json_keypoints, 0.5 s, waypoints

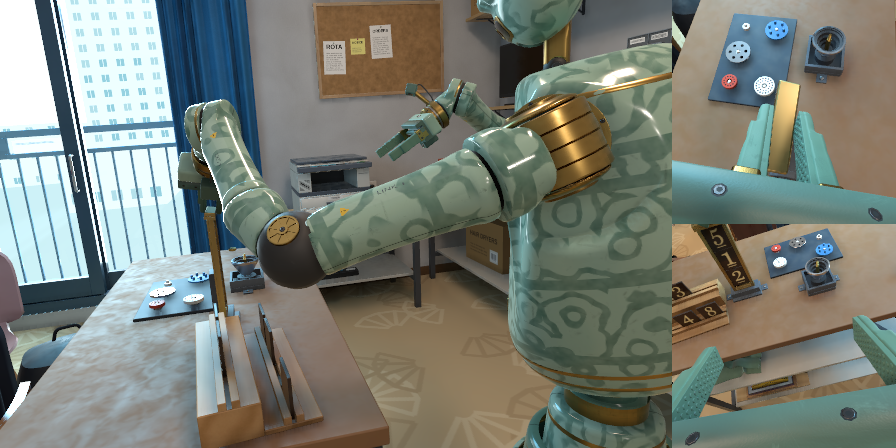R 450 -180 315, 68 50 -54, 59 -81 -1, 110. L 679 170 252, 56 -44 -70, -75 -63 -20, 19. Base. Camera 53 817 394, 47 -86 -22, -88 -47 -7
{"right": {"points": [368.7, -239.8, 380.2, 411.3, -127.4, 315.5, 488.1, -232.3, 314.6]}, "left": {"points": [612.3, 222.8, 336.3, 664.5, 157.5, 248.0, 693.6, 181.8, 255.8]}, "base": [0.0, 0.0, 0.000]}

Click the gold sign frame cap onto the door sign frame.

{"right": {"points": [369.9, -239.4, 379.7, 412.4, -127.1, 314.9, 489.3, -232.0, 314.0]}, "left": {"points": [629.2, 236.3, 330.1, 676.0, 164.5, 245.5, 691.7, 177.6, 245.5]}, "base": [0.1, 0.1, 0.000]}
